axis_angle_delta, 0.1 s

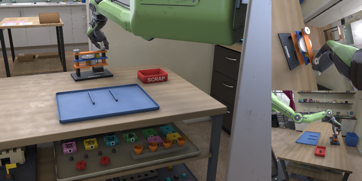R 647 -497 989, -16 -46 -87, 99 -13 -11, 14, tips 15 27 124, 16 68 125, 6 44 74, -10 40 66. Base. Camera -135 445 1245, 51 -78 -36, -84 -54 -1

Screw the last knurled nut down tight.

position: -0.1 0.1 -0.1; rotation: -0.63 0.04 0.78 18.9; gripper: 1.0; thumb: 0.0 0.3 0.0; index: -0.1 -0.3 0.0; middle: 0.0 0.0 0.1; ring: 0.0 0.0 0.0
base: 0.0 0.0 0.0
